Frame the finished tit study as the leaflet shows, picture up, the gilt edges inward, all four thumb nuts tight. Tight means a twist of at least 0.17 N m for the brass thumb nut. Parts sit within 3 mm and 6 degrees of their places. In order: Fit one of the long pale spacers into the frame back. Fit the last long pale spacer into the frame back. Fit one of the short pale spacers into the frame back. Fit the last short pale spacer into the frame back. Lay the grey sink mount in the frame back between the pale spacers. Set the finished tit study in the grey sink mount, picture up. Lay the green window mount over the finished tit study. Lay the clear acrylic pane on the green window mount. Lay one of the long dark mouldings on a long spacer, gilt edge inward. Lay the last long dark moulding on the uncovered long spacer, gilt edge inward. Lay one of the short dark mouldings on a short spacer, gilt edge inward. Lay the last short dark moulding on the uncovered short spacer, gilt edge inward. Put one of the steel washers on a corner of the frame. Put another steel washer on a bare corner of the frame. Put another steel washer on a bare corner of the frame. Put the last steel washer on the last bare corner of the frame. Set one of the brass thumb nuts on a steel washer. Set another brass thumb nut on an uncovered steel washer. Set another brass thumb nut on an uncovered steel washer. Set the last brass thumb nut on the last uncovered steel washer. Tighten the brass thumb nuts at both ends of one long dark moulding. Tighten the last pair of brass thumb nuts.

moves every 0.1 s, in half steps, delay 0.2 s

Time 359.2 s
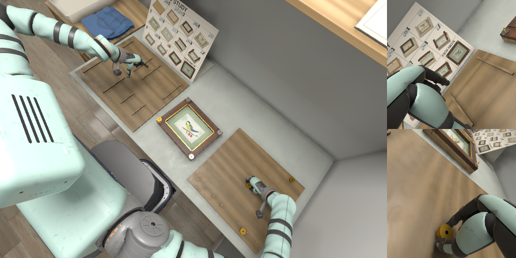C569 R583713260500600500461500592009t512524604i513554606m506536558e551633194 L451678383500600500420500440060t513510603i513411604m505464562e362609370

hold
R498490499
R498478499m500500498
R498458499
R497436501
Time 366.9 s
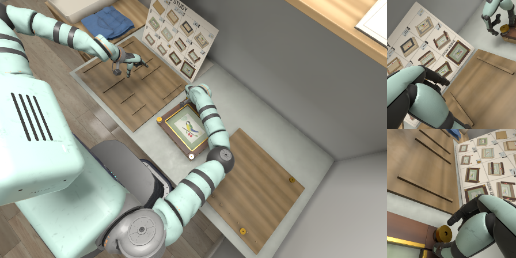C569 R511704366500600499472501596021t513516605i513563606m506537562e533651273 L451679383500600500420500440060t513510603i513411604m505464562e362609370

Re463558497
Re469540499
hold
hold
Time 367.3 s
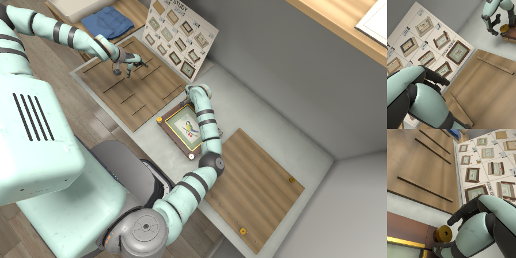C569 R511704366500600499472501596021t513516605i513563606m506537562e527662272 L451678383500600500420500440060t513510603i513411604m505464562e362609370

hold
R499476497
R503456492
R513456466
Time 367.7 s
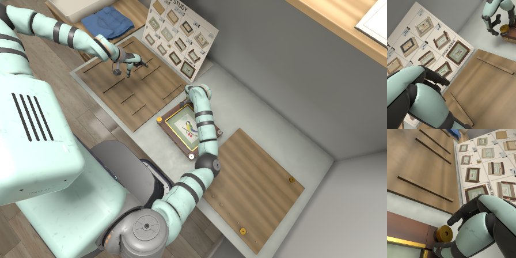C569 R511704366500600499472501596021t513516605i513563606m506537562e527662272 L451679383500600500420500440060t513510603i513411604m505464562e362609370

R523468436
R533482414
R538492403
R539498401
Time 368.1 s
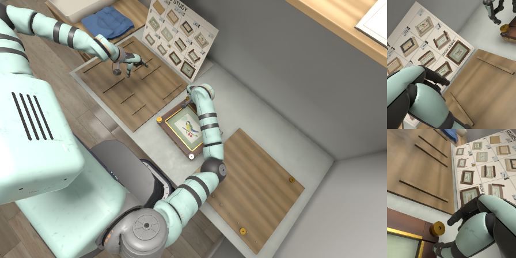C569 R515696355501600500472500596021t513516605i513563606m506537562e536662261 L451679383500600500420500440060t513510603i513411604m505464562e362609370

R539500401
R538498398
R538498398e525502404
R537500400e518498404
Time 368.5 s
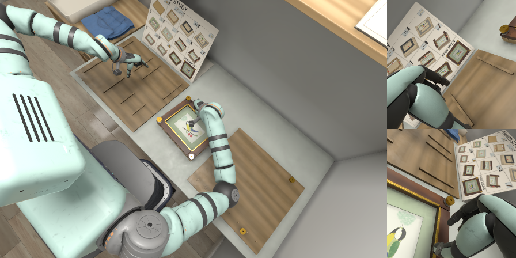C569 R524695333501600501472500596021t513516605i513563606m506537562e545664240 L451678383500600500420500440060t513510603i513411604m505464562e362609370

R539500401e515490402
R540498399e510484401
R538498398
R537500400
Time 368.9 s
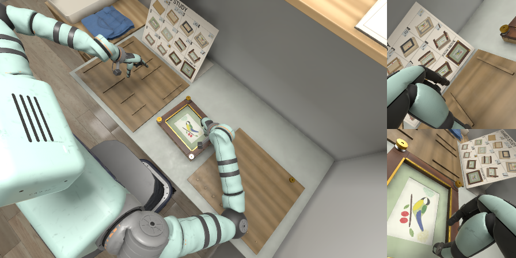C569 R531695315501600501472500596021t513516605i513563606m506537562e548663218 L451678383500600500420500440060t513510603i513411604m505464562e362609370

R539500401
R539498401
R537498400
R537500400e475458411
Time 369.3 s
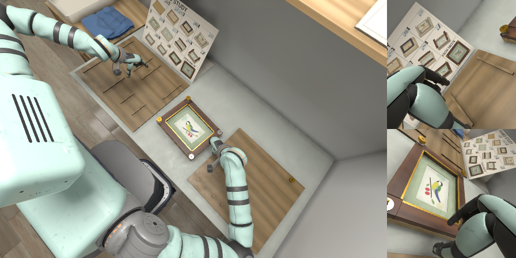C569 R541695291500600500472500596021t513516605i513563606m506537562e547655196 L451678383500600500420500440060t513510603i513411604m505464562e362609370

R537500400e469458417
R539498401
R539498401
R539500401
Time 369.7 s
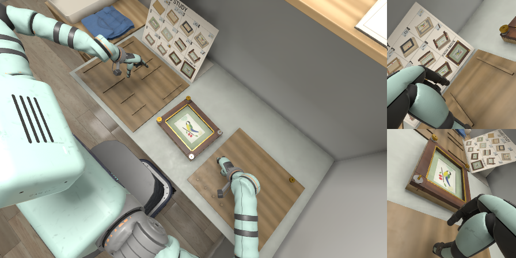C569 R548695272500600500472500596021t513516605i513563606m506537562e540645177 L451678383500600500420500440060t513510603i513411604m505464562e362609370

R539498401e457476445
R537498400
R538500398
R540500399
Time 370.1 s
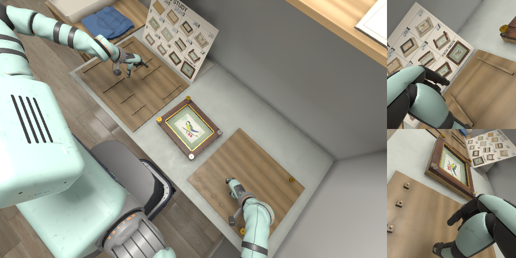C569 R558695248500600501472499596021t513516605i513563606m506537562e531639165 L451678383500600500420500440060t513510603i513411604m505464562e362609370

R539498401
R537498400
R535502403
R530516419
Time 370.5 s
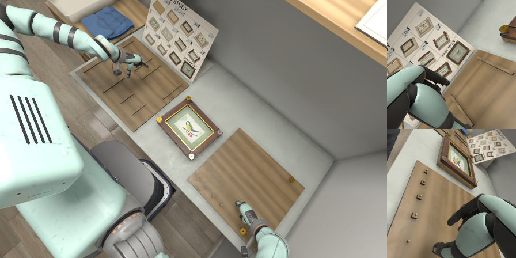C569 R566695227500600501472500596021t513516605i513563606m506537562e522639158 L451678383500600500420500440060t513510603i513411604m505464562e362609370

R524528439
R513520466
R503506488
hold
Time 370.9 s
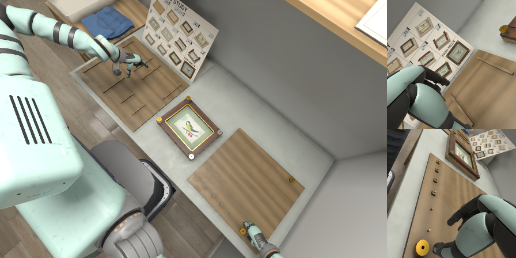C569 R572700214500600500472500596021t513516605i513563606m506537562e520642157 L451678383500600500420500440060t513510603i513411604m505464562e362609370

hold
hold
hold
hold
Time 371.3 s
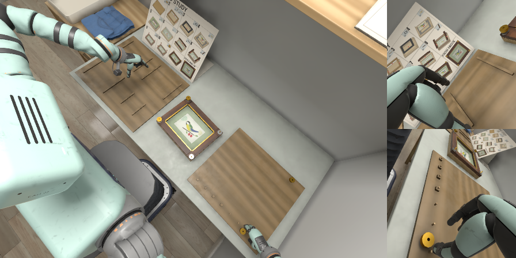C569 R572700213500600500472500596021t513516605i513563606m506537562e520642157 L451678383500600500420500440060t513510603i513411604m505464562e362609370

R497496501
hold
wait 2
R498518499500516500500
R498538499500532500500
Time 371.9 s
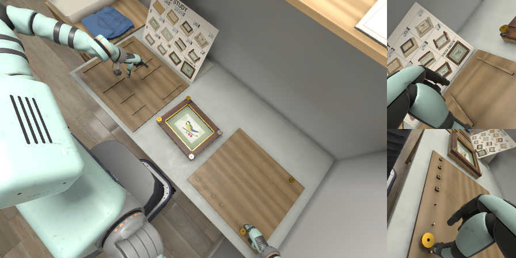C569 R572700214500600500472500596021t513516605i513563606m506537562e520641157 L451678383500600500420500440060t513510603i513411604m505464562e362609370

R497540498501534498500
R497532498501526498500
R497524501501514498500
R499516502
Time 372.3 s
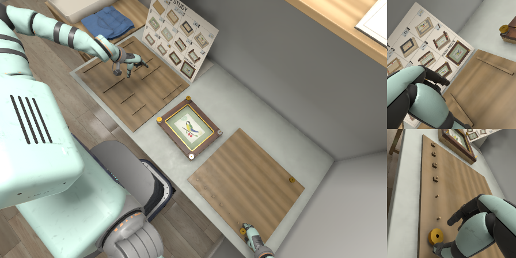C569 R571709213500600500495500600021t513516605i513563606m506537562e515647155 L451678383500600500420500440060t513510603i513411604m505464562e362609370

R499512502500502500500
R498510499t500503500i500496500
R497506498t500505500i500494500
R498502499t500505500i500494500
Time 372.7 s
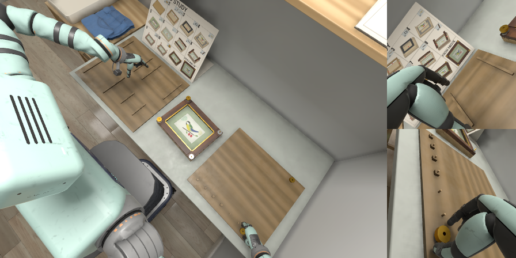C569 R572712214500600500496500600020t513517605i513562606m506537562e515649156 L451678383500600500420500440060t513510603i513411604m505464562e362609370

Rt500505500i500494500
Rt500505500i500494500
Rt500504500i500493500
Rt500502499i500496499
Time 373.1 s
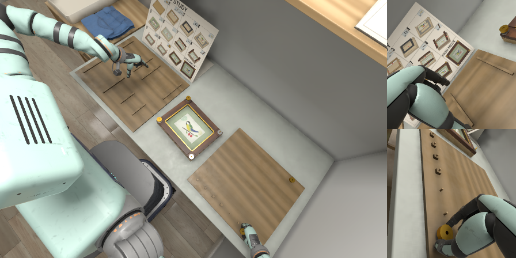C569 R572713214500600500496500600011t513522605i513555606m506537562e515650156 L451678383500600500420500440060t513510603i513411604m505464562e362609370

R498496499t500506498i501492497m500500499
R498484499t501511497i502489496m500500497
R498468499t501512497
R497446498t501513497m500500497
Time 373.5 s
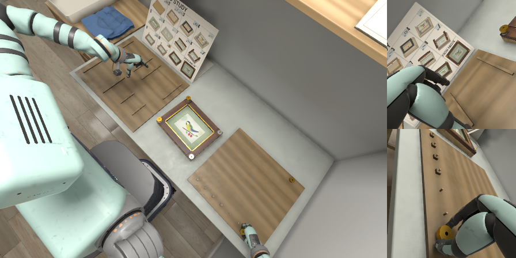C569 R572711213500600500496500600011t513522604i513553605m506537560e515649156 L451678383500600500420500440060t513510603i513411604m505464562e362609370

R495430504500498500500m500500497
R481434521500492500500
R466446545502488501500i502489497m500500497
R451468566502482501500
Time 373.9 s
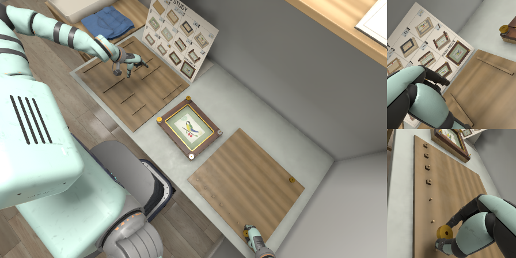C569 R570699215501600500494500600010t513523604i513554605m506537557e515641153 L451678383500600500420500440060t513510603i513411604m505464562e362609370

R443488580500476500500
R437496585500474500500t501511497m500500498e536490521
R435498587502476501500e539488524
R437498585502476501500
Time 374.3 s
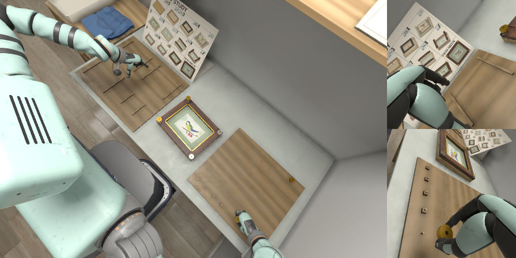C569 R557696234501600499476501597010t513523604i514554606m506537555e520638156 L451679383500600500420500439060t513510603i513411604m505464562e362609370

R437496585502474501500m500501498
R437496585502474501500
R435496587502476501500
R435496587502476501500e552534563
